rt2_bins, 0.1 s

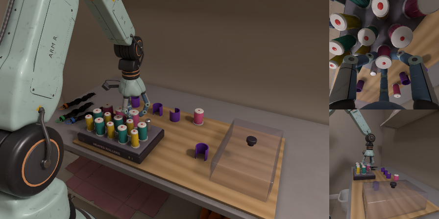R 440 6 111, 0 0 -100, 99 -14 0, 32, tips 0 -25 145, 20 12 145, -21 12 145. Base. Camera -234 -344 578, 81 27 -51, 32 -95 0

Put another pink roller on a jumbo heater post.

0 128 128 128 128 128 128 206 128 124 129 133 130 130 123 131 130 128 128 128
